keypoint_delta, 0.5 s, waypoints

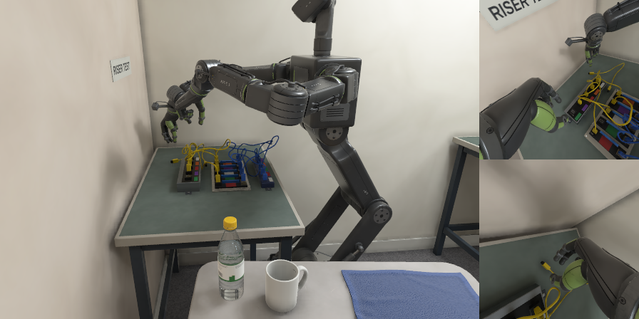R -314 433 1415, 19 98 -9, -69 19 70, 27, tips 15 26 124, 24 67 126, 6 68 126, -10 40 66, -21 40 59. L -159 268 1099, 13 94 32, 93 0 -37, 17, tips 15 -25 124, 15 -69 125, 6 -44 74, -10 -40 66, -21 -39 59. Base. Camera 553, 0 35 94, 100 1 0

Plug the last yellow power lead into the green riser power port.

R502604497492508535497492553t500501500i500500500m500500500r500500500l499500499 L500500500t500500500i500500500m500500500r500500500l499500500 B500500500
